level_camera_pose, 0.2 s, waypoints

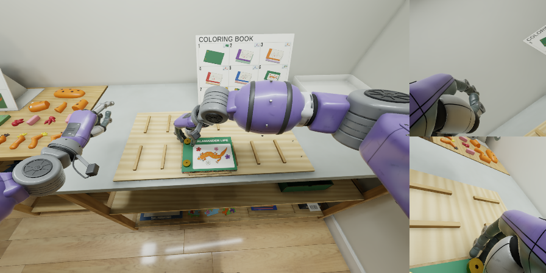R -63 416 336, 1 100 0, -80 1 60, 27, tips 14 25 124, 24 66 125, 6 67 125, -10 41 60. L -320 343 355, 3 66 75, -3 75 -66, 0, tips 33 -78 95, 29 -110 121, 5 -40 64, -10 -38 59. Base. Head -3 49. Camera 457, 0 76 65, 100 0 0
R484604334501600500420501560027t500500500i500500500m500500500r500500500 L420586339503566575497575434000t500500500i500500500m500500500r500500500 B500500500 E500500

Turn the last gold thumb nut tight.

R484604335500600500404500529026t501502500r500499505 Lm500501500
